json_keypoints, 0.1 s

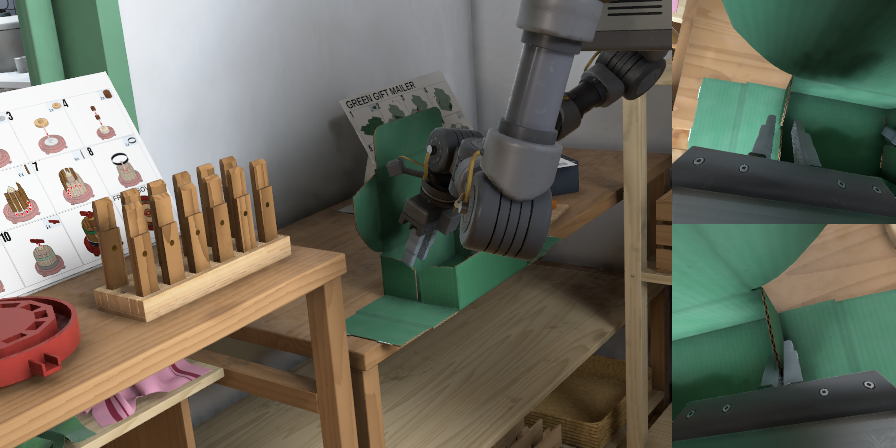R 471 -124 748, 46 0 -89, -1 -100 0, 2. L 452 113 819, 46 -2 -89, -5 -100 0, 24. Base. Camera -420 1337 1331, 62 -73 -28, -78 -62 -10
{"right": {"points": [415.1, -123.3, 854.7, 470.7, -112.6, 748.3, 470.4, -135.0, 748.3]}, "left": {"points": [396.1, 115.3, 925.6, 450.5, 90.7, 819.2, 452.5, 134.4, 819.2]}, "base": [0.0, 0.0, 0.000]}

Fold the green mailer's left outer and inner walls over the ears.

{"right": {"points": [413.9, -125.3, 846.6, 469.3, -115.7, 740.1, 469.2, -135.8, 740.1]}, "left": {"points": [362.7, 141.2, 943.2, 416.8, 117.1, 836.6, 418.8, 160.8, 836.7]}, "base": [-0.1, 0.0, 0.000]}
